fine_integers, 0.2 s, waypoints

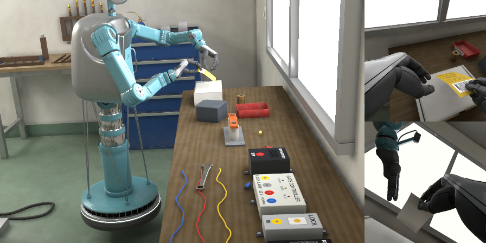R 505 4 170, 91 24 -33, 34 -1 94, 0, tips 15 42 125, 21 55 125, 4 53 126. L 559 86 160, -15 -61 -78, -99 2 17, 15, tips 15 -32 124, 21 -61 126, 4 -61 125. Base. Camera 568 -2427 713, -7 94 -32, 100 5 -6
50504,388,16975,13797,16209,12365,0,1506,4176,12492,2053,5467,12526,361,5264,12603,55855,8638,15999,18153,-17419,4540,1458,1489,-3175,12414,2081,-6119,12561,436,-6146,12538,0,0,0

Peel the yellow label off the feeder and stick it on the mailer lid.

50503,391,16974,13798,16225,12379,0,1528,4631,12332,2108,5194,12497,405,5094,12463,55846,8640,16038,18152,-17417,4542,1491,1461,-3180,12432,2080,-6140,12567,438,-6166,12546,-1,-7,1
